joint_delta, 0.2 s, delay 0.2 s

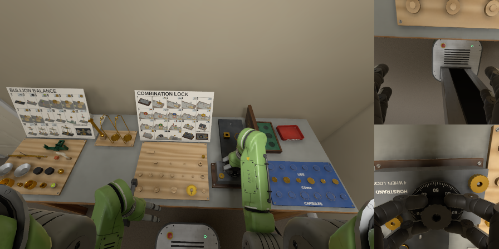R joints 2 -40 68 80 127 139 35, 386 -211 90, 0 0 -100, 1 100 0, 18, tips 18 -17 129, 18 17 130, -18 16 130, -18 -16 130. L joints -6 -68 43 134 125 141 -139, 188 187 121, 0 0 -100, 0 -100 0, 126, tips 18 74 147, 18 -74 147, -18 -74 147, -18 74 147. Torso joints 781. Base. Camera 105 2 791, 61 1 -79, 2 -100 0

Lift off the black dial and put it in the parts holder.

R455532560443441577486485t500501500i500495497m500497498r500506497 L501500501498499501498500 B500500500
